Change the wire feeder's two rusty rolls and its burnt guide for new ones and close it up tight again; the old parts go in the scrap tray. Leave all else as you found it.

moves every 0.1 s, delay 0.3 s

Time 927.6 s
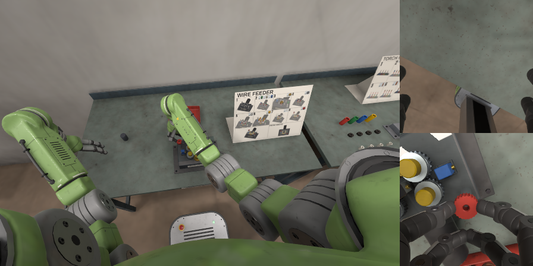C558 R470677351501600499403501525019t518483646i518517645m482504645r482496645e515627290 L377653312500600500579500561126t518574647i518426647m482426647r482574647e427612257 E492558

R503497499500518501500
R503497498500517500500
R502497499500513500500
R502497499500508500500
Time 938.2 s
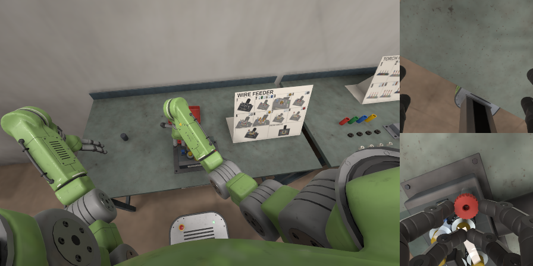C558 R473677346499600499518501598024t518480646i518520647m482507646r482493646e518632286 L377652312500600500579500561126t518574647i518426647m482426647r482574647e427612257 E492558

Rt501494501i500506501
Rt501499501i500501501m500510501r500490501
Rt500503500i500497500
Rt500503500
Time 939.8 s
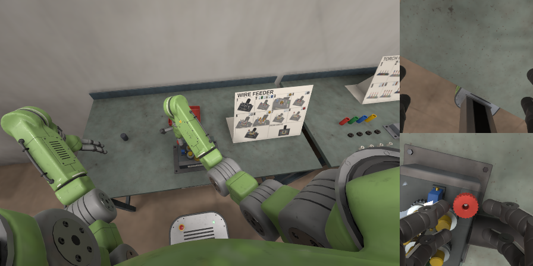C558 R473676349500600499457501590035t518474646i518526646m482526647r482474646e518630288 L377652312500600500579500561126t518574647i518426647m482426647r482574647e427612257 E492558

hold
hold
hold
hold
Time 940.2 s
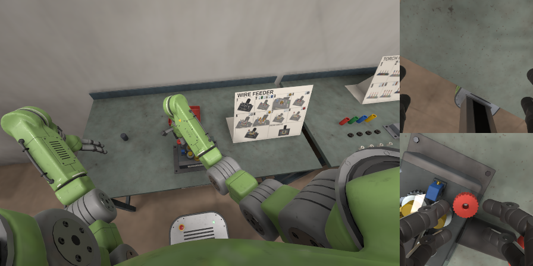C558 R473676349500600499444501583035t518474646i518526646m482526647r482474646e517629288 L377652312500600500579500561126t518574647i518426647m482426647r482574647e427612257 E492558

hold
R502500498
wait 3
Rt500504500i500496500m500496500r500504500
R500500499t500505500m500495500r500505500
Rt500505500i500496500m500495500
Rt500505500i500496500m500495500r500505500
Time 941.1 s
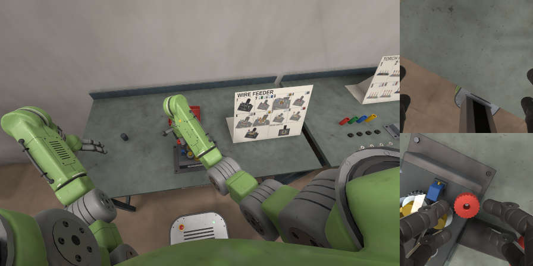C558 R473677349500600499444501583035t518474646i518526646m482526647r482474646e517630288 L377652312500600500579500561126t518574647i518426647m482426647r482574647e427612257 E492558

Rt500505500i500496500m500495500r500505500
Rt500499500i500496500m500495500r500505500
R501499499t500499500i500501500m500495500r500505500
Rm500495500r500505500
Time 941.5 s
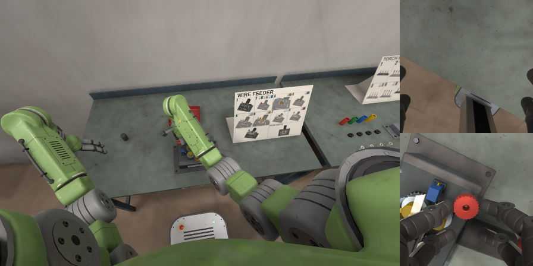C558 R473677349500600499444501583025t518480647i518521646m482520647r482480646e517630288 L377652312500600500579500561126t518574647i518426647m482426647r482574647e427612257 E492558

Rm500495500r500505500
Rm500495500r500505500
Rm500495500r500505500
Rm500495500r500505500
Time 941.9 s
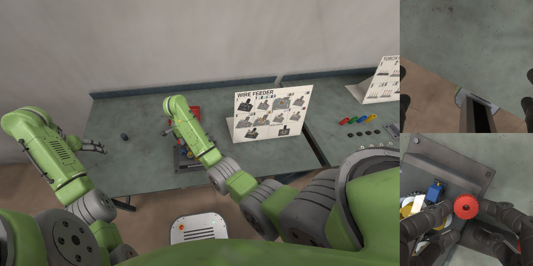C558 R473677349500600499444501583026t518480647i518521647m482514647r482486647e517630288 L377652312500600500579500561126t518574647i518426647m482426647r482574647e427612257 E492558

Rm500495500r500505500
Rt500502499i500498499m500498499r500501499
Rt500516494i500478492m500480489r500519489
Rt500529486i500461479m500464474r500536474
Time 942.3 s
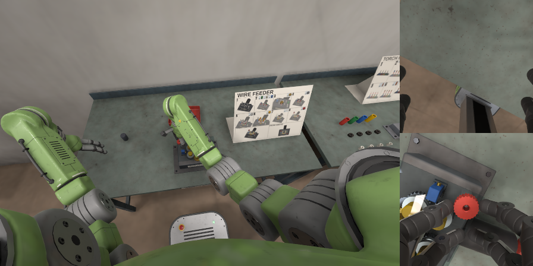C558 R473677349500600499444501583026t518480647i518522647m482509647r482491647e517630288 L377652312500600500579500561126t518574647i518426647m482426647r482574647e427612257 E492558

Rt500536478i500452467m500456462r500544462
Ri500453468r500543464
Rt500535479
hold
Rt500534480
hold
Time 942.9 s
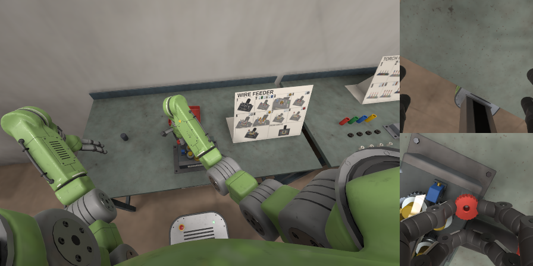C558 R473677349500600499444501583019t519483645i518518645m482504645r482495645e517630288 L377652312500600500579500561126t518574647i518426647m482426647r482574647e427612257 E492558

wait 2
R501498499500502501500
R501498499500504501500
R501498499500505500500
R501499499500505500500
R501499499500505500500
R501498499500505500500
